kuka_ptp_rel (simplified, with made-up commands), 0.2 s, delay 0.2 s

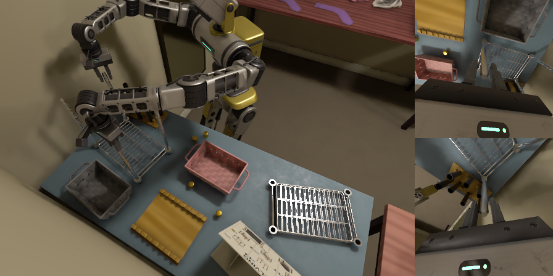R joints 109 27 -100 71 106 -94 -41, 533 -160 313, 0 0 -100, 99 -12 0, 27. L joints 109 17 -112 40 114 -93 46, 602 208 313, 0 0 -100, 43 -90 0, 27. Torso joints 458. Base. Camera 525 756 986, -26 -50 -82, -87 49 -2

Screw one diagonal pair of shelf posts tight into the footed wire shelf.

R: PTP_REL {A1 -0.58, A2 -0.03, A3 1.31, A4 0.08, A5 -1.02, A6 -0.72, A7 -23.80}
L: PTP_REL {A1 0.45, A2 -0.18, A3 -0.98, A4 0.05, A5 0.78, A6 0.04, A7 23.50}
